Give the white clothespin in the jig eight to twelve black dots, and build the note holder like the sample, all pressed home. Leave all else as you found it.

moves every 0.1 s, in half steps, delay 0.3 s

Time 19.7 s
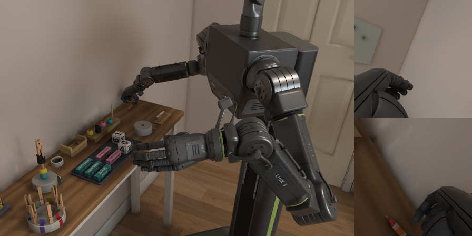C530 R449707643505598520403500526010t515523591i515555592m506537562r492534556l482533550e540641623 L492601399424537554562517576081t513510603i518411604m503411605r489410602l476412586e588645408

hold
R500502502
R500506502
R498508502
R498510502
R499510504498500500500
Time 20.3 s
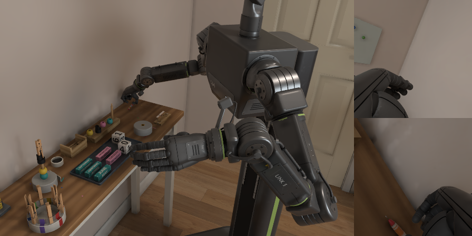C530 R449706643505598521403500526010t515523591i515555592m506537562r492534556l482533550e540641623 L492601399424537554562517576081t513510603i518411604m503411605r489410602l476412586e588645408

R501512504
R501512504
R500512502
R500512502
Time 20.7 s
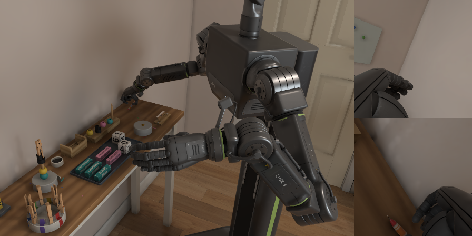C530 R448708644505598520403500526010t515523591i515555592m506537562r492534556l482533550e539641623 L492601399424537554562517576081t513510603i518411604m503411605r489410602l476412586e588645408

R500512502
R500512502e492500499
R500512502e492500499
R500512500e494502499
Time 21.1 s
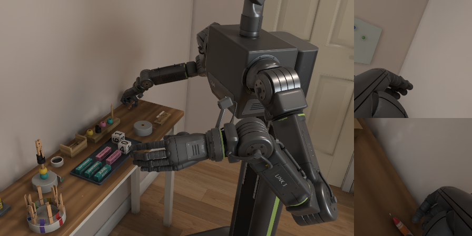C530 R448711644505598520403500526010t515523591i515555592m506537562r492534556l482533550e538642623 L492601399424537554563517576081t513510603i518411604m503411605r489410602l476412586e588645408

R500512500
R502512500
R502512500
R502512500
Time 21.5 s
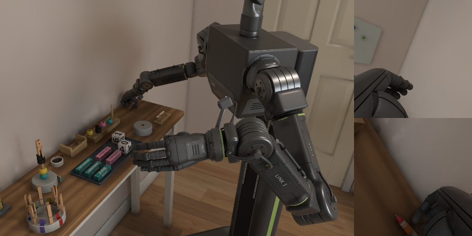C530 R448713645505598520403500526010t515523591i515555592m506537562r492534556l482533550e537642622 L492601399424537554562517576081t513510603i518411604m503411605r489410602l476412586e588645409

R502498500
R502498500i500501501
hold
hold
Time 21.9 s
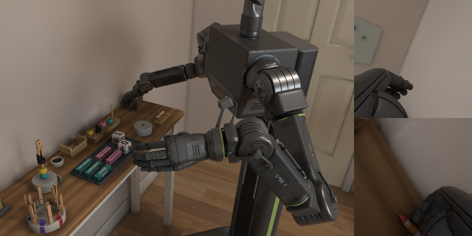C530 R448714645505598520404500526010t514523590i515555591m506537562r492534556l482533550e537643622 L492601399424537554562517576081t513510603i518411604m503411605r489410602l476412586e588645408

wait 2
Rt500502500i500499501
Rt500505500i500495500
R502500500
Ri501495500
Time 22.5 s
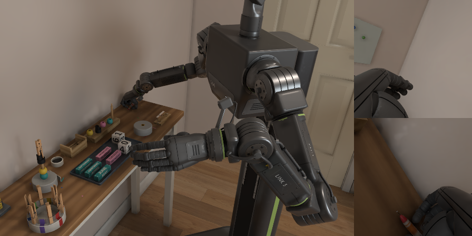C530 R448714645505598520404500526010t515523591i515555591m506537562r492534556l482533550e537643622 L492601399424537554562517576081t513510603i518411604m503411605r489410602l476412586e588645408

Rt500502500i501496500
hold
Rt500502500i500498500
Rt500501500i499500500
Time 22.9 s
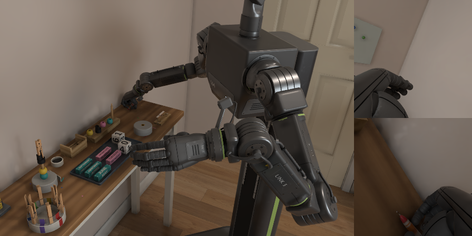C530 R448714645505598520403500526003t515527591i515551591m506537562r492534556l482533550e537643622 L492601399424537554562517576081t513510603i518411604m503411605r489410602l476412586e588645408

Rt501506496i501493496m499500499r500500499l501500499
Rt501511494i502489494m500500497r500500497l501500498
Rt501507496i502492496
R500502500m500500497l501500498
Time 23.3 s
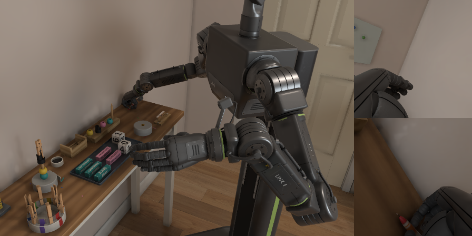C530 R448714645505598520404500526000t515529591i515548591m506537562r492534555l482533550e537643622 L492601399424537554562517576081t513510603i518411604m503411605r489410602l476412586e588645408

Rt501505498i499494497m500500497r500500498l500500498
Rr500500498
Rt501506498m500500497r500500498l500500498
R502502502t501507497i501493497r500500498
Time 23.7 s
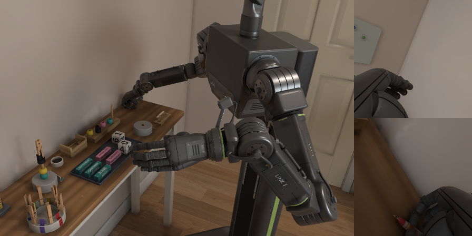C530 R448714645505598520404500526000t515530589i518546591m505537559r492534553l483533547e537643622 L492601399424537554563517576081t513510603i518411604m503411605r489410602l476412586e588645408

Rm500500498r500500498l500501498
Rm500500498r500500498
hold
Rt501505498i501495497m500501498r500501499l500501499
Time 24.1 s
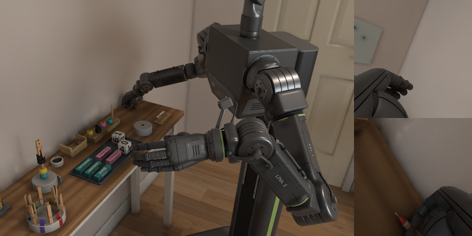C530 R448714644505598520403500526000t515530590i516546591m506537555r492534550l482533545e537643622 L492601399424537554562517576081t513510603i518411604m503411605r489410602l476412586e588645408

Rt501504498
R502494502i501496498r500501499l500501499
R502484502
R500468500t500505498i501495497r499501499
R500456498
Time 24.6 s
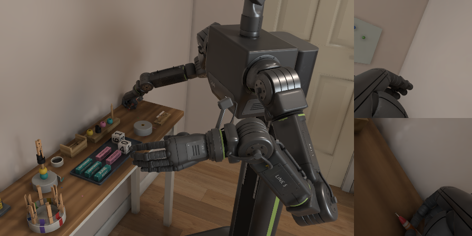C530 R448714645505598520403500526000t515530590i516546591m506538553r492534548l482535544e537643622 L492601399424537554562517576081t513510603i518411604m503411605r489410602l476412586e588645408

R495444478494502503500
R491438453489504506500r500501499
R484430428483506508500
R480422414479506511500
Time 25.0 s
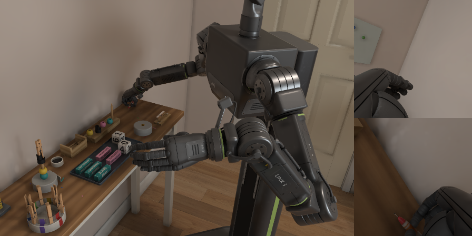C530 R448711645505598520404500526000t515530590i516546591m506538552r492535547l482535543e538641623 L492601399424537554563517576081t513510603i518411604m503411605r489410602l476412586e588645408

R479418406475506512500
R478416404473506512500
R478416402473506512500
R478416402476506514500t500504499
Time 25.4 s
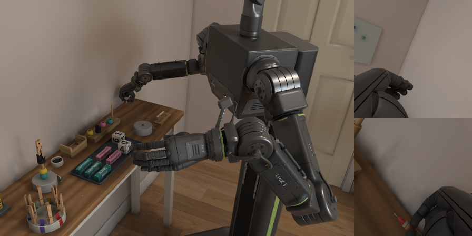C530 R445699634501599511404498529000t515530590i516546591m506538552r491536547l482535543e541641623 L492601399424537554562517576081t513510603i518411604m503411605r489410602l476412586e588645408

R476420400474506514500e480514489
R474424401474506514500
R467436396470506514500
R461450392466508517500i501496498
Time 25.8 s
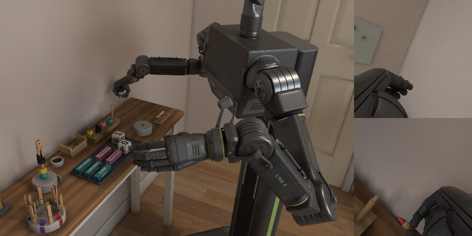C530 R441684617494600497406495533000t515530590i516546591m506538552r491536547l482535543e540643622 L492601399424537554562517576081t513510603i518411604m503411605r489410602l476412586e588645408

R456460389462508519500t501503499
R454468387460510520500
R452472386461510522500t500503499m500500501r500500501
R450474386461510522500i500497498
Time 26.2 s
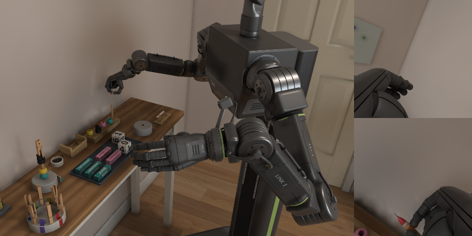C530 R434672598484597480408492539000t515530590i516546591m506538552r491536547l482535543e534647618 L492601399424537554562517576081t513510603i518411604m503411605r489410602l476412586e588645408

R452474386461508522500l500500501
R452474386460508520500t500502499m500499501r500500501
R452474386460510520500
R452476388460510520500m500500501l501499501
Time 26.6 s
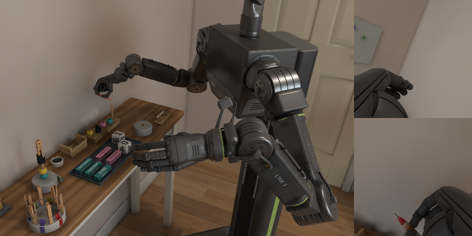C530 R425667578470587461412491546000t515530590i516546591m506538553r492536547l482535543e527656607 L492601399424537554562517576081t513510603i518411604m503411605r489410602l476412586e588645408

R450482388461510522500t501504499i501496498
R448494390461510522500t501505498i501495498e477526394
R443518399461510522500m500500499r500500499l500500499e483518405
R439542408461510522500t500504498e482510428
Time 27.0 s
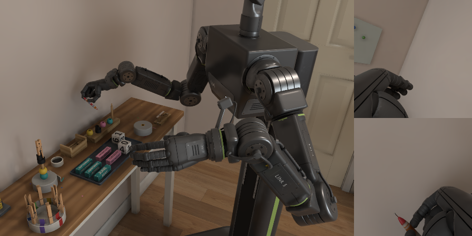C530 R415662557458572444416492553000t515529590i516546591m506537554r492536548l482535544e519664590 L492601399424537554562517576081t513510603i518411604m503411605r489410602l476412586e588645408

R436564418461512522500t500503499i501496498e478502443
R437578424461512522500t500502499i500497498m500500501r500500501l500500501e472498433
R440584430462510519500m500500502r500499502
R446586433466508519500t500501500i500498499m500499503r500499503l501500502
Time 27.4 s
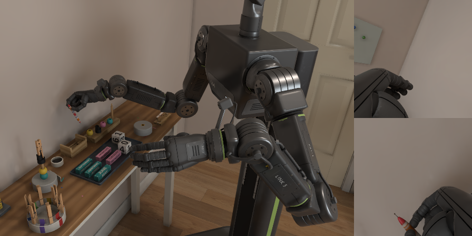C530 R404663538446551433420494560000t515530590i516546592m506537554r492536548l482534544e515667574 L492601399424537554562517576081t513510603i518411604m503411605r489410602l476412586e588645408

R465572452475506512500m500499503l501499502
R486554476m500500503r500500502
R499530496l500499502
Ri500499499m500500502r500500502
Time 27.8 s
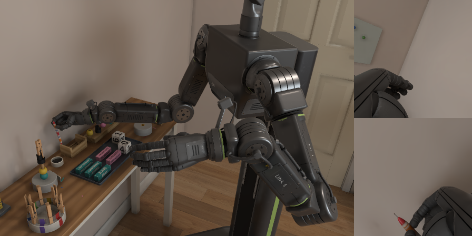C530 R392676525437527427424498565000t515529591i516546592m506537555r492535550l482534545e510667560 L492601399424537554562517576081t513510603i518411604m503411605r489410602l476412586e588645408

R501504506t500501499
Rm500500502l500500501
Rt500502499
Rt501504498i501497498m499500500
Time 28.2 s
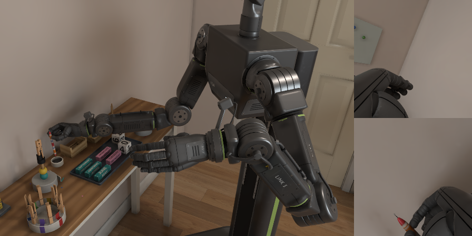C530 R390683522435521427425500566000t515529591i516546592m506537558r492535552l482533547e508665554 L492601399424537554562517576081t513510603i518411604m503411605r489410602l476412586e589645409

Rt501505498i501496498m500500498r500500498l500501498
Rm500500497
R501498506i500495498r500500498
Rm500500497r500500498l501501498
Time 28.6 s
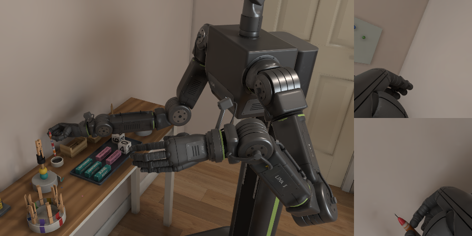C530 R389683522435522427425500566000t515529590i516546591m505536560r492535553l482533548e508665554 L492601399424537554562517576081t513510603i518411604m503411605r489410602l476412586e589645409

R501500506i501496498r500500498
Rt500503499m500501498r500501498
Rt500502499i501497498m500501500r500500499
Ri500498499m500500501r500500501l500499501
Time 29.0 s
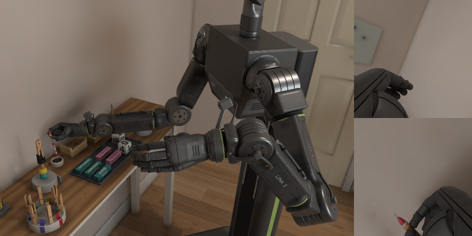C530 R389683522435522427425500566000t515530590i516546592m505537557r492535550l482534546e508665554 L492601399424537554562517576081t513510603i518411604m503411605r489410602l476412586e589645409

R504502497t500501500m500499503r500499502l500499502
R507510491i500499499r500500502
R508518487m500500503r500500502l500499502
R507528491r500500502
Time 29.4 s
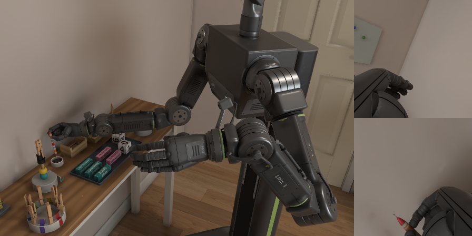C530 R390683523435522427425500566000t515529590i516546592m505537555r492535549l482534545e508665555 L492601399424537554562517576081t513510603i518411604m503411605r489410602l476412586e589645409

R503528495t500502499
Rt500503499i500497499
R500498502m500500499r500500499
R503476504l500501499
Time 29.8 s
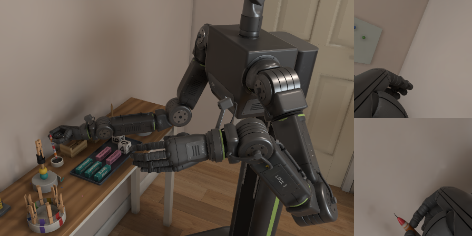C530 R390686521435522427425500566000t515529591i516546592m506536559r492535552l482533547e508665552 L492601399424537554562517576081t513510603i518411604m503411605r489410602l476412586e589645409

R503458504
R502448502t500502499
R513446508500500502500t500501499
R535446521i500498499m500500501r500500501l501500501
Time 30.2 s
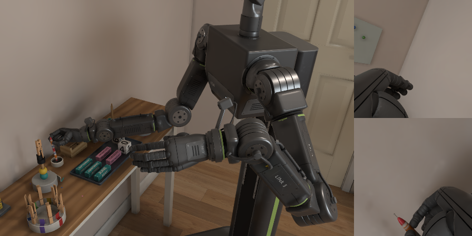C530 R390687520435522427425500566000t514529591i516546592m506537558r492534552l482533547e508665552 L492601399424537554563517576081t513510603i518411604m503411605r489410602l476412586e589645409

R562442540
R584440555l500499501e576524566
R597444569i500499499m500500501r500500501
R599460583l500500501
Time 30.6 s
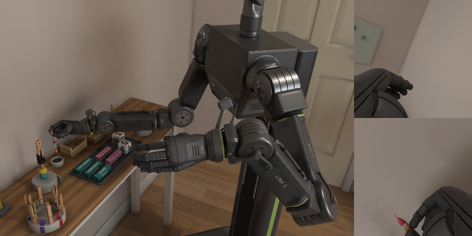C530 R392678521435522427425500567000t514529591i516546592m506537558r492534552l482534547e511667554 L492601399424537554563517576081t513510603i518411604m503411605r489410602l476412586e589645409

R598476593496498501500m500500501
R597488600t501503499i501497499
R595494602t501504499m500500499r500500499l500500499
R595496604496500503500i501496498m500500498r500500498l500500498
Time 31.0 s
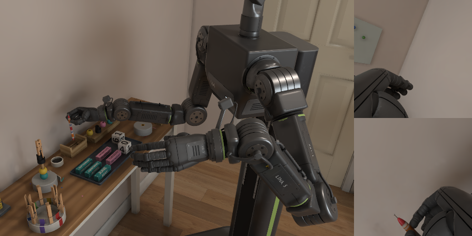C530 R408669532435522427426500567000t514529591i516546592m506536559r492534553l482533548e526670566 L492601399424537554563517576081t513510603i518411604m503411605r489410602l476412586e588646409

R595498604t500503499i500497498
R595496604t500502499
R593496604i500498499
R593496604498500502500t500501500m500500501r500500501l500500501
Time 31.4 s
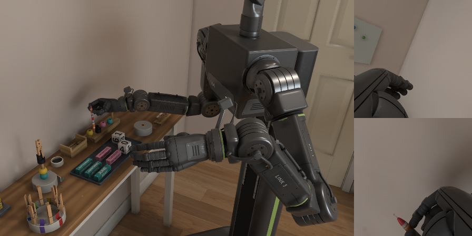C530 R425667549435521427425501566000t515530591i516546592m506536559r492534552l482533547e543668583 L492601399424537554563517576081t513510603i518411604m503411605r489410602l476412586e588645408

R593498604
R593498604498500502500m500500502
R594498606i500499499r500500501
R594498606496500503500l501500501
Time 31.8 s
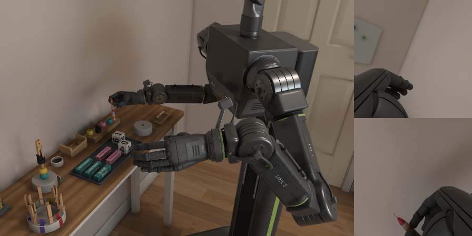C530 R442666566435520427425501566000t515529591i516546592m506536558r492534552l482533547e561658597 L492601399424537554563517576081t513510603i518411604m503411605r489410602l476412586e588645408

R592504606e563394548
R588512609r500500501e551406533
R582522612t500501499m500500501e546436508
R578532612498500500500e538470487
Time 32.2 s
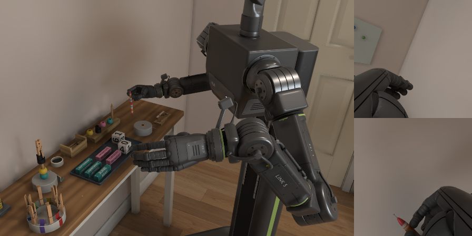C530 R458666583435519426425501566000t514529591i516546592m506536560r492534553l482533548e575641609 L492601399424537554563517576081t513510603i518411604m503411605r489410602l476412586e588645408

R576540612496500501500e529494478
R576544609t500503499i500497499e516500486
R564546594m500500498r499500499l500500499e503504494
R543550565t501504498i501496498r499500498l500500498
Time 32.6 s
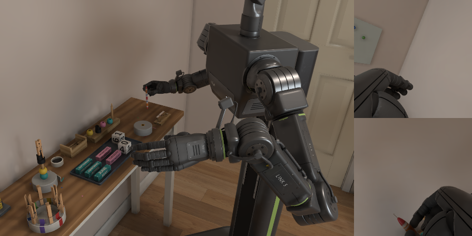C530 R472668599435518426425501566000t514529591i516546592m506536560r492534554l483533548e584628612 L492601399424537554563517576081t513510603i518411604m503411605r489410602l476412586e588645409

R521548533t501503499i501497498m500500498
R508538513t501502499
R501524504500500500500i500498499
R500512500t500501499l500500501
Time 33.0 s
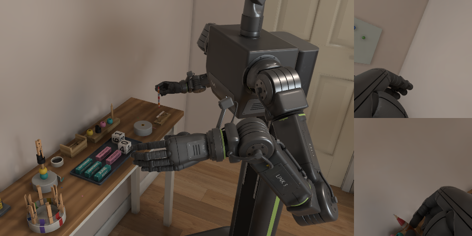C530 R485677618435516426425502566000t514529591i516546592m506536559r491534553l482533547e585629610 L492601399424537554563517576081t513510603i518411604m503411605r489410602l476412586e588645408

Rm500500501r500500501
R500502500t500501500
Rt500502500
hold
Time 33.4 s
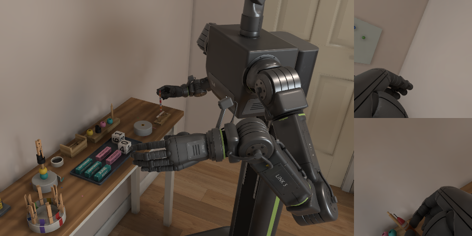C530 R486682619435516426425502566000t515529591i516546592m506536558r491534552l482533547e583632610 L492601399424537554562517576081t513510603i518411604m503411605r489410602l476412586e588645408

hold
hold
R500500498t500501499
Rm499500501l500500501
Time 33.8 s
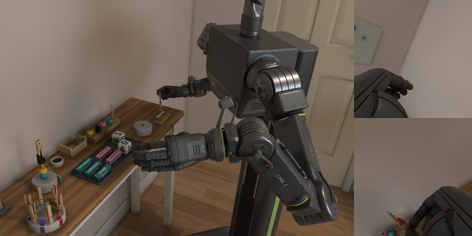C530 R486682619435516426425502566000t515529591i516546592m506536559r491534553l482533548e583632610 L492601399424537554562517576081t513510603i518411604m503411605r489410602l476412586e588645408

Ri500499499r500500501
hold
hold
R498502500t500503499i500497499
R498504502t501504499m500501499r500500499l501500499
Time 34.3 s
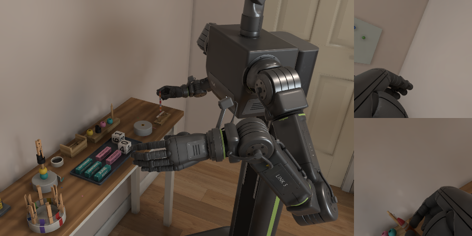C530 R486682619435516426425502566000t515529591i516546592m505536560r491534553l482533548e583632610 L492601399424537554562517576081t513510603i518411604m503411605r489410602l476412586e588645408

R498508502i501496498m500500498r500500498l501500498
R498510500t500503499
Rt500502499i501497498m500500499
hold
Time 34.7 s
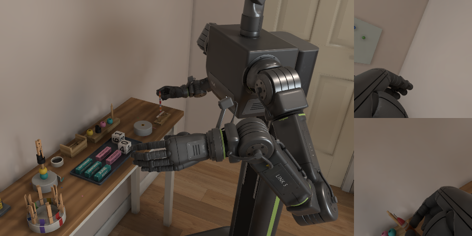C530 R486683619435516426425502566000t515529591i516546592m505537559r491534553l482533548e583632610 L492601399424537554562517576081t513510603i518411604m503411605r489410602l476412586e588645408

Ri500498499
Rt500501499m500500501r500500501l500500501
Rm500500502
Rt500501500i500499499
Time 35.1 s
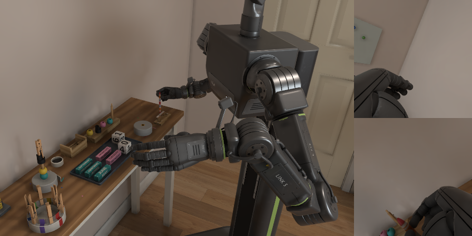C530 R486684619435516426425502566000t515529591i516546592m505536558r491534552l482533547e582633609 L492601399424537554562517576081t513510603i518411604m503411605r489410602l476412586e588645408

Rr500500501l500500501
hold
Rt500502499i500498499
hold
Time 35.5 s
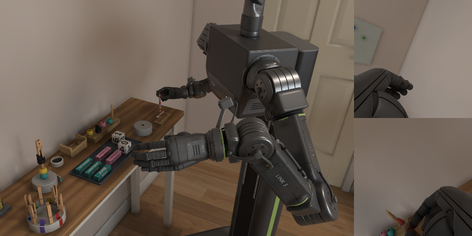C530 R485684619435516426425502566000t514529591i516546592m505536559r492534553l482533547e582633609 L492601399424537554562517576081t513510603i518411604m503411605r489410602l476412586e588645408

R500502502
Rt500502499r500500499l501500499
Rt501503499i501497499m500500499
Rr500500498
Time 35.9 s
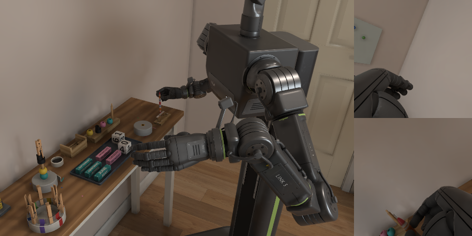C530 R486684619435516426425502566000t514529591i516546592m505536560r492534553l482533548e582633609 L492601399424537554562517576081t513510603i518411604m503411605r489410602l476412586e588645408

Rt500503499l500500499
Rt500502499m500500499
hold
Rt500501500i500498499r500500501l500500501
Rm500500501
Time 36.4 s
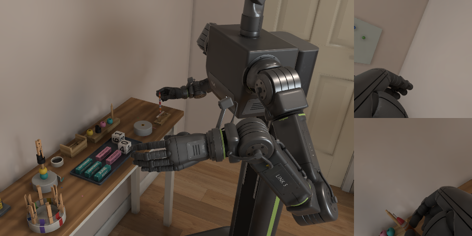C530 R486684619435516426425502566000t515529591i516546592m505536559r492534552l482533547e582633610 L492601399424537554562517576081t513510603i518411604m503411605r489410602l476412586e588645408

R500500500i500499499
R500496500m500500502r500500501
R500494500l501500501
R499494506r500500501
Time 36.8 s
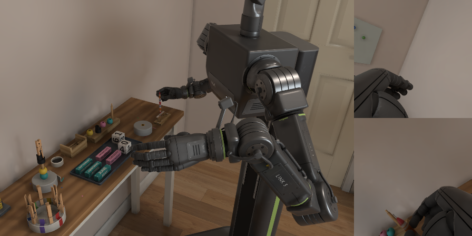C530 R486684619435516426425502566000t515529591i516546592m505536559r492534552l482533547e582633610 L492601399424537554562517576081t513510603i518411604m503411605r489410602l476412586e588645408

R500496512
R500498512m500500501
hold
hold
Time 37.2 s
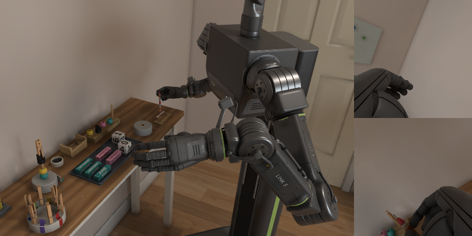C530 R486683620435516426425502566000t515529591i516546592m505536560r492534553l482533548e583632610 L492601399424537554562517576081t513510603i518411604m503411605r489410602l476412586e588645408

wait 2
R502502500
R502506500
R502508500
hold
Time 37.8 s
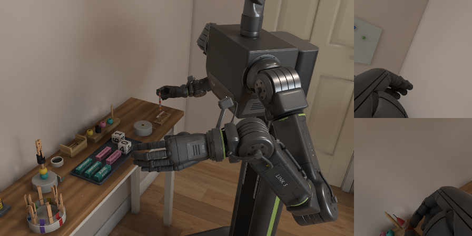C530 R486683621435516426425502566000t515529591i516546592m505536561r492534554l482533548e582632610 L492601399424537554562517576081t513510603i518411604m503411605r489410602l476412586e588645408

hold
R500498500
R500494502
R503494508
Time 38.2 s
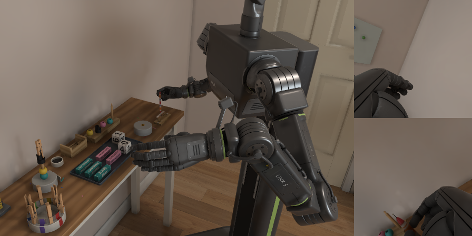C530 R486684621435516426425502566000t515529591i516546592m505536561r492534554l482533548e582633610 L492601399424537554562517576081t513510603i518411604m503411605r489410602l476412586e588645408

R506496511
R505498509
hold
hold
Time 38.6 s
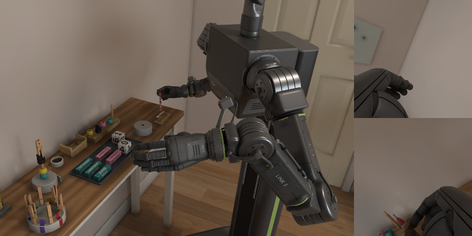C530 R486683621435516426425502566000t515529591i516546592m505536561r492534554l482533548e582632610 L492601399424537554562517576081t513510603i518411604m503411605r489410602l476412586e588645408

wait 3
R500504500
R500508500
hold
hold
R500498500
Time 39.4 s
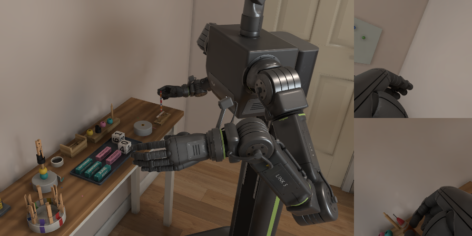C530 R487683622435516426425502566000t515529591i516546592m505536561r492534554l482533548e582632611 L492601399424537554562517576081t513510603i518411604m503411605r489410602l476412586e588645408

R500490502
R500470502
R495454497e520480497
R477452477e517492492
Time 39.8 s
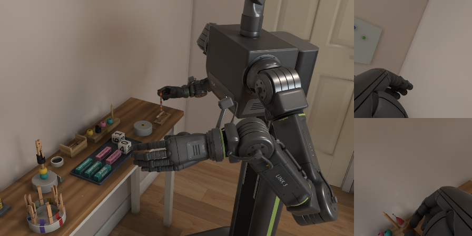C530 R487684622435516426425502566000t515529591i516546592m505536561r492534554l482533548e582632611 L492601399424537554562517576081t513510603i518411604m503411605r489410602l476412586e588645408

R451462456e503508492
R427468438e488518498
R413470425e475524506
R406470420e467528509
